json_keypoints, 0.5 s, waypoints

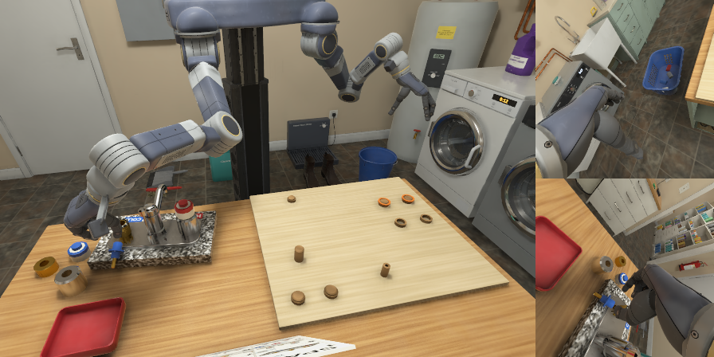R 448 -551 108, -30 13 -95, -33 -94 -2, 19, tips 15 23 124, 16 70 125, 6 44 74, -10 40 66, -21 39 60. L 348 423 169, 0 0 -100, -80 -60 0, 96, tips 15 12 123, 21 -106 124, 4 -106 125, -13 -107 122, -28 -104 102. Base. Camera 1005 -417 539, -76 34 -55, 42 91 -2
{"right": {"points": [483.6, -566.4, 221.3, 454.2, -532.6, 108.3, 441.4, -568.9, 107.4], "thumb": [15.3, 23.3, 123.9], "index": [15.5, 70.1, 125.2], "middle": [6.3, 43.5, 74.0], "ring": [-9.7, 40.2, 65.9], "little": [-21.4, 39.1, 59.8]}, "left": {"points": [348.2, 423.5, 288.8, 301.8, 388.4, 168.9, 394.2, 458.5, 168.7], "thumb": [15.0, 12.0, 123.1], "index": [21.1, -105.7, 124.2], "middle": [4.0, -106.2, 125.3], "ring": [-12.5, -106.9, 121.5], "little": [-28.1, -104.4, 102.2]}, "base": [0.0, 0.0, 0.000]}

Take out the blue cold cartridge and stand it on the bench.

{"right": {"points": [485.5, -570.5, 195.4, 457.1, -534.0, 83.0, 439.1, -568.3, 83.1], "thumb": [15.4, 23.1, 123.9], "index": [15.4, 70.3, 125.2], "middle": [6.3, 43.5, 74.1], "little": [-21.2, 39.1, 60.0]}, "left": {"points": [348.2, 423.4, 288.9, 301.8, 388.3, 169.0, 394.3, 458.3, 168.8]}, "base": [0.0, 0.1, 0.000]}
